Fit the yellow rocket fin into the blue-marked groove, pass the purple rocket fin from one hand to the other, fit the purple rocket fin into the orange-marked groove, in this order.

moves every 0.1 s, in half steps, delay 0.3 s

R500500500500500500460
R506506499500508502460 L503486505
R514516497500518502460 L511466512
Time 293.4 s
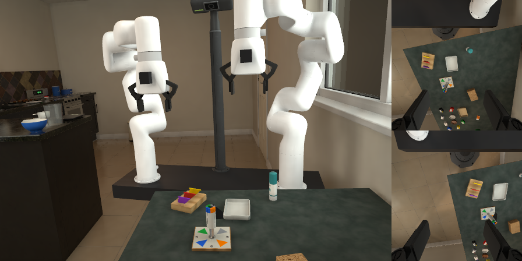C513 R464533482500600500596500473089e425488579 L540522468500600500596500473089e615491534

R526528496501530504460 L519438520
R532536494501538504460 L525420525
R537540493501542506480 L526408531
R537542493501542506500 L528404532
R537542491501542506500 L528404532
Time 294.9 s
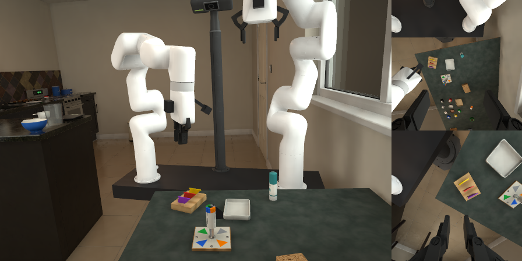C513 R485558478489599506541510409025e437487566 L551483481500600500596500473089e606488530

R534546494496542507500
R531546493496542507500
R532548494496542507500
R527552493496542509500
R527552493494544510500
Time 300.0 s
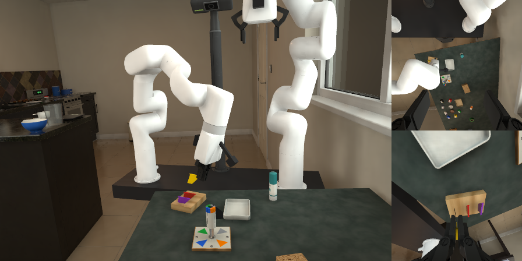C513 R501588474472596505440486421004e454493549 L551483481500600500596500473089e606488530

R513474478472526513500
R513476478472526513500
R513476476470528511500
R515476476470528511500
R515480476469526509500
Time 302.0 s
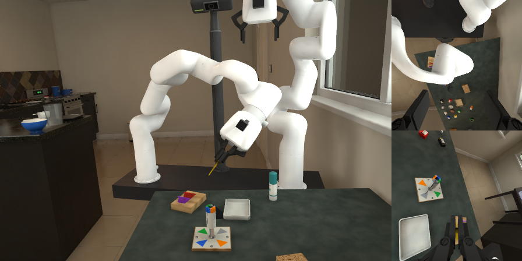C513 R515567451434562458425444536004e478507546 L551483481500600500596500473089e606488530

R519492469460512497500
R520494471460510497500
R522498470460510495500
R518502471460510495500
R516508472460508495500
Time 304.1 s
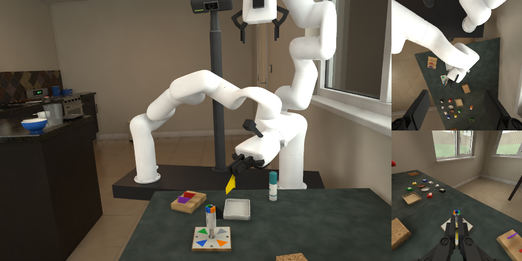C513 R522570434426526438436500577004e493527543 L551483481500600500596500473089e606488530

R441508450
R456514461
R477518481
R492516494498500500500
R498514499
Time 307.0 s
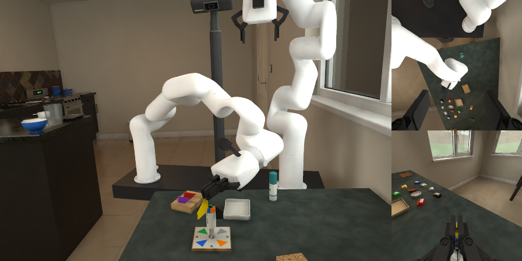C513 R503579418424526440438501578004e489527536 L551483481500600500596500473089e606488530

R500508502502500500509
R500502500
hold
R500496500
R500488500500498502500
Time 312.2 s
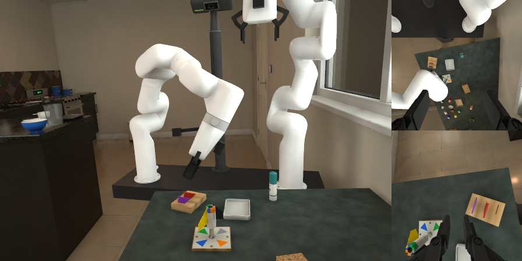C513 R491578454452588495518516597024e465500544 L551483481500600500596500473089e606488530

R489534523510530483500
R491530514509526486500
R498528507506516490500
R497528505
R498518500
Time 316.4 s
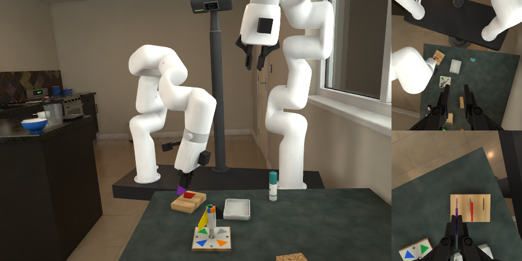C513 R487589462475596513550501586003e458496546 L542502459486596523599513507024e598487523

R524454474474514469500 L470564435528474504500
R526454471476514467500 L468564436528474504500
R529454468476514467500 L468566436529474501500
R529454468478514466500 L466566436529474499500
R529456468478514466500 L467570440529476499500
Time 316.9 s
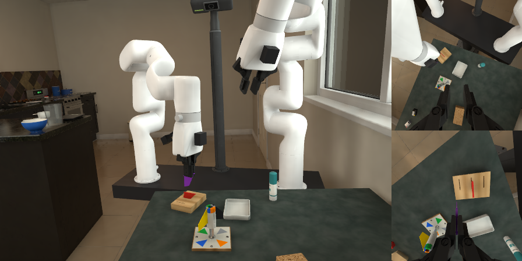C513 R491578457498600494561506579003e448490554 L535517443476589539594512531024e584489511

R529456466478514466500 L468570442529476499500
R530458464479514466500 L463572449531478499500
R531460466481512463500 L463574456531478499500
R533458465481512463500 L465568475528480497500
R529460466481512463500 L470556495522484499500
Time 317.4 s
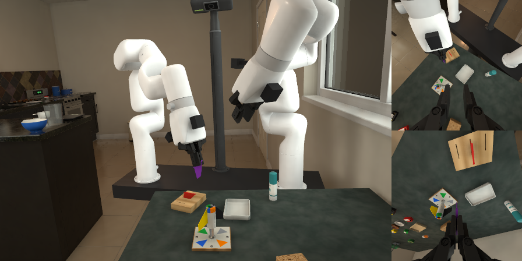C513 R498567449523594474571502571003e441488559 L527533428467578553585501552024e573498492

R528464471484510467500 L476536510514492499500e484506502
R521474476487508472500 L483526516
R513488487492504483500 L491514513
hold
R502500500
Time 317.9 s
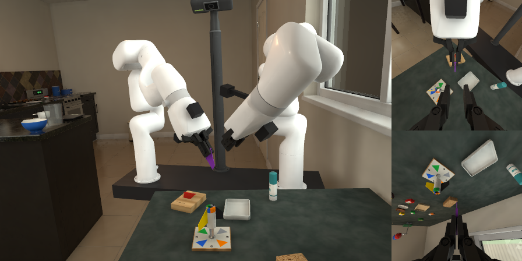C513 R506557441546578458576490564003e440488560 L520548423460567563577487562024e568507483

hold
hold
hold
hold
L489514515498498500500
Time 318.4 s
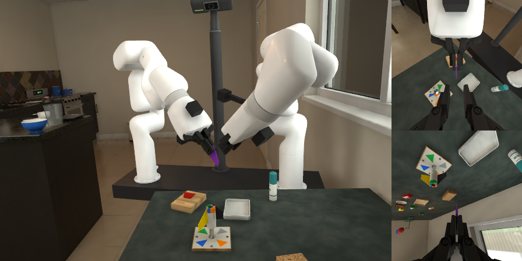C513 R507555439550573454577487563003e441488560 L519549424461567563577487562024e567506484

L478528530496498499500
L471540542
L474538539
L485534530
L485524524
L489516515
L494512510
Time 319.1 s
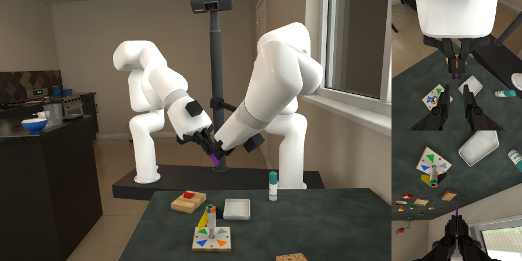C513 R507555439550573454577487563003e441488560 L514556431460568562577487563024e567501491

hold
hold
hold
L500498500500500500476
hold
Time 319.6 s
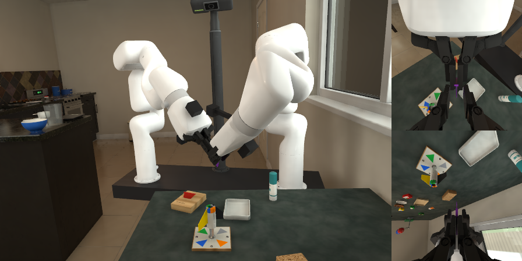C513 R507555439550573454577487563003e441488560 L512560435460568562576487563024e567500494

hold
hold
hold
hold
hold
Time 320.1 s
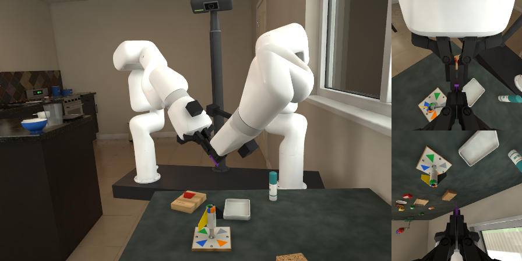C513 R507555439550573454577487563003e441488560 L512560434460568562577487563001e567500494

hold
R498500500500500500518 L500500500
hold
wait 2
R502500500
hold
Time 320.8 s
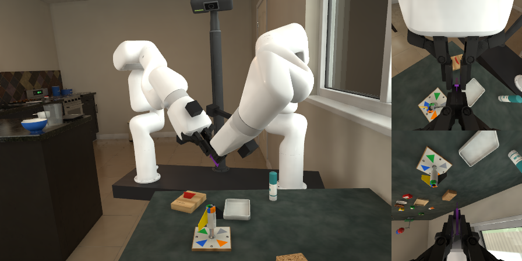C513 R507555439550573454577487563021e440488560 L512560435460568562576488563000e567500494

R497494505
R487482513
R475464523
R466450529
R461442536 L500506490495502497500
R462442538 L497514472484502494500
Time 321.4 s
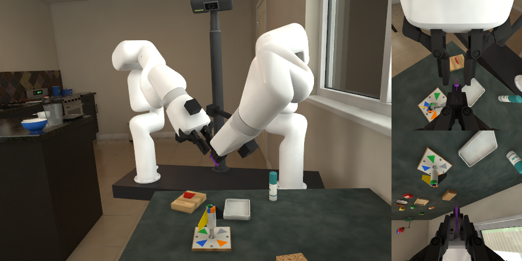C513 R506553441550573454577487563024e439488561 L512560435460568562576488563000e567500494

R468452530 L495526452474502488500
R481474517 L494536433466500486500
R495492505 L494546425461500483500
L496552423461502483500e470514503
R501500498 L495556435461502483500e470510511
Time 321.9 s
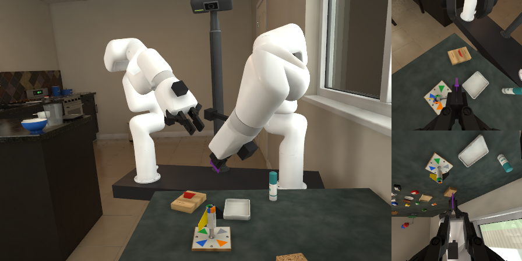C513 R497541449550573454577487563024e428487571 L511563428465576554577491564000e565501494

R501502498 L497554453465502484500
L500546473474500488500
L501538487486500493500
L501530498
L500522500
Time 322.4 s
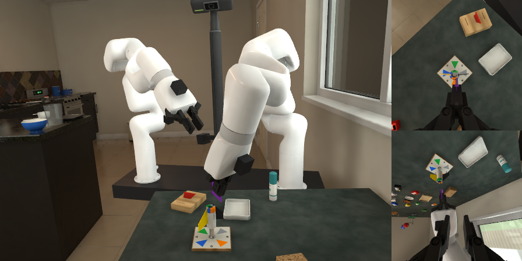C513 R497541449550573454577487563024e427487572 L510575414477593530577499564000e559503494

L498510500
hold
hold
hold
L500504500
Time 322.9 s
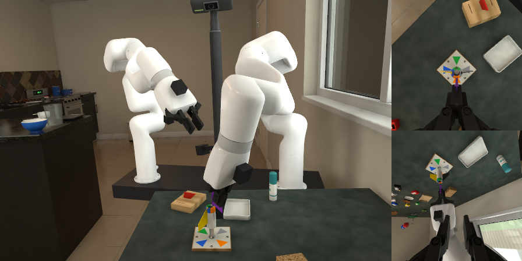C513 R497541449550573454577487563024e427487572 L510581413478594526577500564000e558503495

L500508498
L500512500
L500510500498500500500
L500506500
L500506500
L500506500
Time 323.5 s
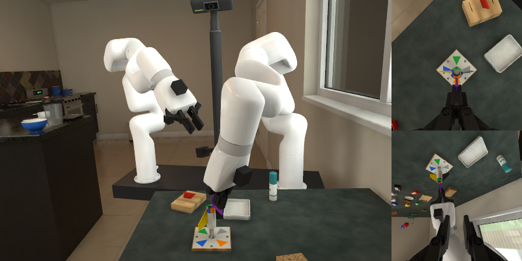C513 R497541449550573454577487563024e427487572 L510582413478594526577500564000e558504495

L500510500
hold
hold
hold
L500510500
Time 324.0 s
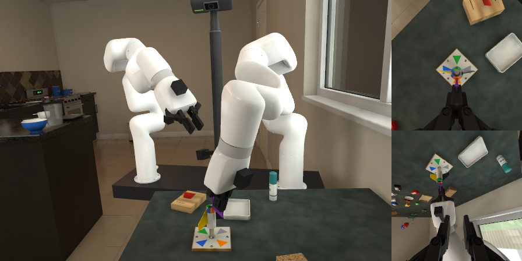C513 R497541449550573454577487563024e427487572 L510584412478594525577501564000e558504496

L500520500
L500532500
L500534500
L500532500
L500526500
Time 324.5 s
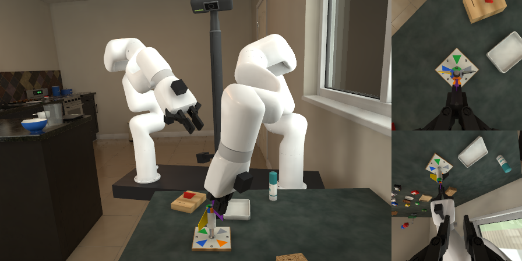C513 R497541449550573454577487563024e427487572 L510587412478594525577501564000e557504495

L500520500
L500518500
L500514500
L500512500e491504504
L500510500
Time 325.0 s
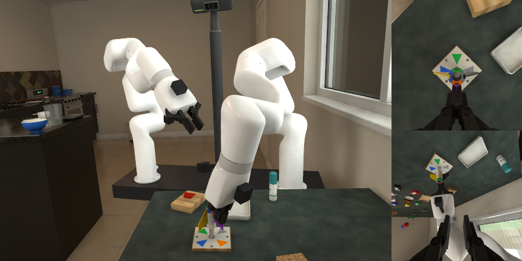C513 R497541449550573454577487563024e427487572 L510593412478594526577501564000e556505494

hold
R500500500
hold
hold
L500510500500498498518
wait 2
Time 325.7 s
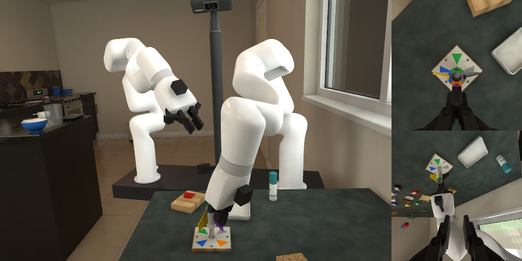C513 R497541449550573454577487563024e427487572 L510594412478594526577501564000e555506494

hold
hold
hold
L502492500
L503478497
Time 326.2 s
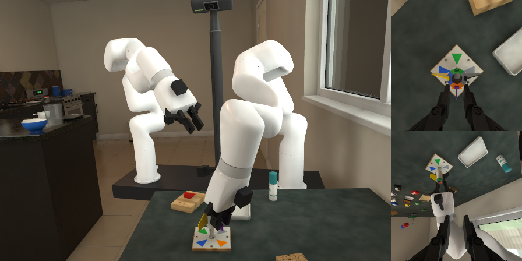C513 R497541449550573454577487563024e427487572 L510595412478594525577500564024e555506494

L506458492
L510440489
L512434491
L511438495
L513444503
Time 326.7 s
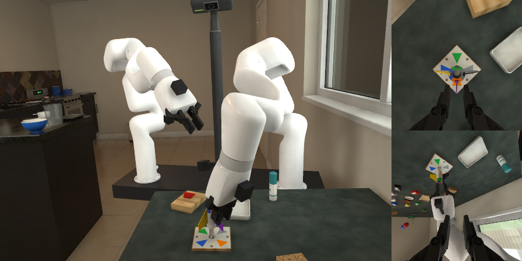C513 R497541449550573454577487563024e427487572 L511590412478594525577501564024e556505495

L517438510
L520430514
L520440516
L513462513
L506482507
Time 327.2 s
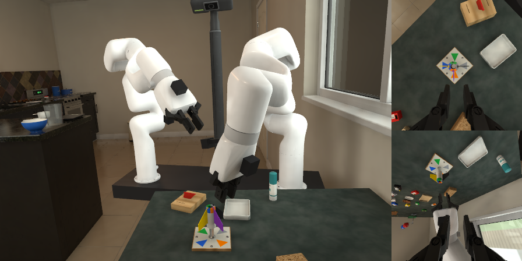C513 R497541449550573454577487563024e427487572 L515574412478594525576501564024e560502496

hold
hold
hold
hold
hold
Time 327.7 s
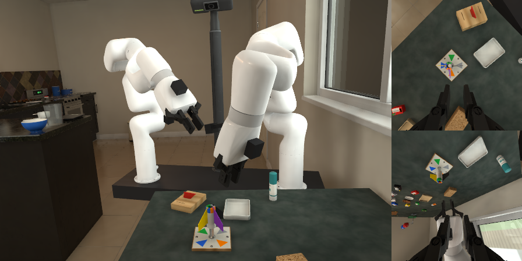C513 R497541449550573454577487563024e427487572 L517567414478594525577500564024e564499499

hold
hold
hold
hold
hold
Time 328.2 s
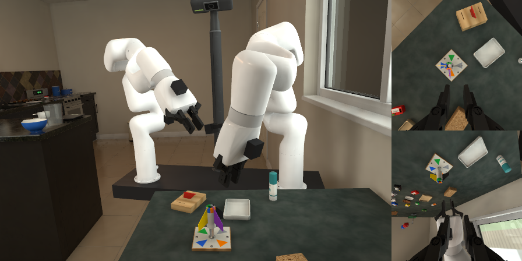C513 R497541449550573454577487563024e427487572 L517567414478594525577500564024e564499498

hold
hold
hold
hold
hold
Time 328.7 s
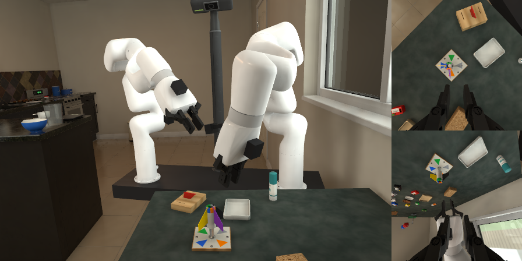C513 R497541449550573454577487563024e427487572 L517567414478594525577500564024e564499498

done
